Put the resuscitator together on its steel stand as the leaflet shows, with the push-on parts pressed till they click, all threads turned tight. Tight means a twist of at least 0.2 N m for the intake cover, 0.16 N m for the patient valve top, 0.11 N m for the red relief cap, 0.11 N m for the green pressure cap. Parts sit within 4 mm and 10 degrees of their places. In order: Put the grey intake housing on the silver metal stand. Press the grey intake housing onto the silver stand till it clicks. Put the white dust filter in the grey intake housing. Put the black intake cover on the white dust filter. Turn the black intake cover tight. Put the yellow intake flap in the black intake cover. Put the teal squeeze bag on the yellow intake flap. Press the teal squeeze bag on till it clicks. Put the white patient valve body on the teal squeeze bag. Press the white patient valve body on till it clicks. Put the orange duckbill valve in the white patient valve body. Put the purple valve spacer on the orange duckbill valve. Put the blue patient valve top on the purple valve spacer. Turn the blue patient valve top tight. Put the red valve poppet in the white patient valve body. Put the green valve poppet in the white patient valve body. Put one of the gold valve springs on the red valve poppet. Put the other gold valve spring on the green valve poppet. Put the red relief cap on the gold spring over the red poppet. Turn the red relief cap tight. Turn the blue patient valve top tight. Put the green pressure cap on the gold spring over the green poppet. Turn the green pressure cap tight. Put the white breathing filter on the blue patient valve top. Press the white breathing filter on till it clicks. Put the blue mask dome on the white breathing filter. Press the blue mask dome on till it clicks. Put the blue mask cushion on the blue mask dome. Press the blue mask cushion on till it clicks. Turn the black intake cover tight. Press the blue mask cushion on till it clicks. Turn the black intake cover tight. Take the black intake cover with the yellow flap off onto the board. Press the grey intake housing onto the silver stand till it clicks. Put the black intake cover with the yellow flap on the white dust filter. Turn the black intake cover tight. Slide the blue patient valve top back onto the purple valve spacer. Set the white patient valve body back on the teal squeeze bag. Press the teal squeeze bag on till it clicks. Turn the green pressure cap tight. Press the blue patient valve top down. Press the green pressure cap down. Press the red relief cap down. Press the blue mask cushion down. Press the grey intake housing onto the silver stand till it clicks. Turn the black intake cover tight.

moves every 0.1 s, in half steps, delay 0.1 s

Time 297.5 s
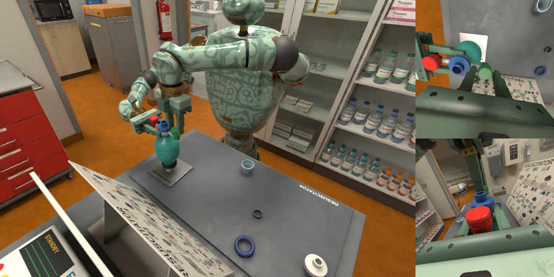C537 R469604396576501435435500424039e429599503 L479594388500600500582500443038e551535392

L501498501500474500500
hold
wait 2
L500498500500500500500
hold
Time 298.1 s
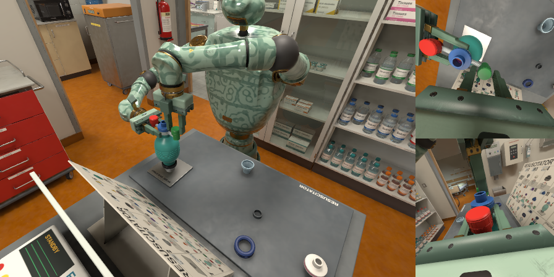C537 R469604396576502435435500424039e429599503 L479594388500600500588500453038e551535392

L501498501
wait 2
L501498501500500500497
L501498501500500500496
hold
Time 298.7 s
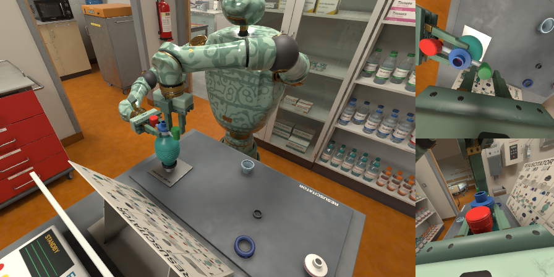C537 R469604396576502435435500424039e429599503 L479594388500600500588500453034e551535392

L501500501500500500497
hold
L501498501500500500497
hold
